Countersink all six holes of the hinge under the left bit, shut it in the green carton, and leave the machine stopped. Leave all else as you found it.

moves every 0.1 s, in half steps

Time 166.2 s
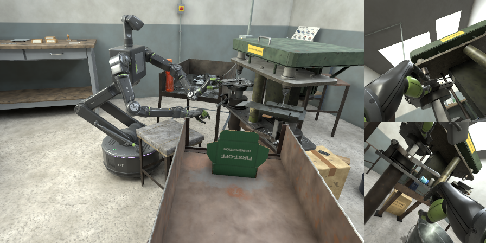C524 R548668633574567499567426499016t515525624i515569625m506544575r490540566l479539560e424642612 L571613666599500490500600500002t515465625i516441626m506456574r490459566l478461560e490605732

Lt500495500i501506500
Lt500495500i501506500
Lt500495499i501506499
Li500504499
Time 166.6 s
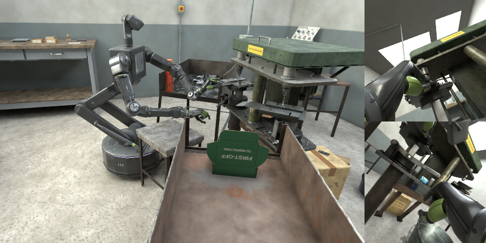C524 R548668633574567499567426499016t515525624i515569625m506544575r490540566l479539560e424642612 L571613666599500490500600500000t515461625i517447626m506456574r490459566l478461560e490605732

Lt502483493i503518492m500500499r500500498l500500498
Lt504468484i506532482m500500497r500500497
Lt506459475i509541472l501500497
Lm500500497r500500497l501499497
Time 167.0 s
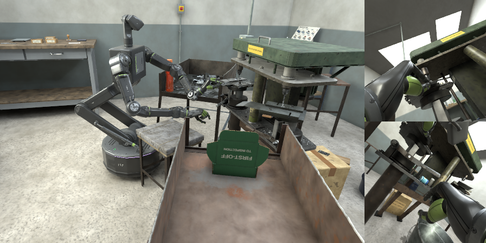C524 R548668633574567499567426499016t515525624i515569625m506544575r490540566l479539560e424642612 L571613666599500490500600500000t515458624i517448625m506456571r490460564l479461557e490605732

Li509540472m500500497r500500497
Lm500500497l501500498
Lm500500497r500500497l500500498
hold
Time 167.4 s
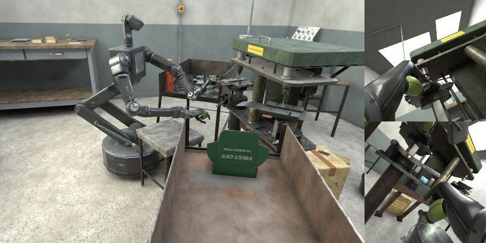C524 R548668633574567499567426499016t515525624i515569625m506544575r490540566l479539560e424642612 L571613666599500490500600500000t515458623i517448625m506456568r491460560l479460554e490605732

Lm500500497r500500497l500500498
hold
Lm500500497r499499498l500499498
L498496500e498506502
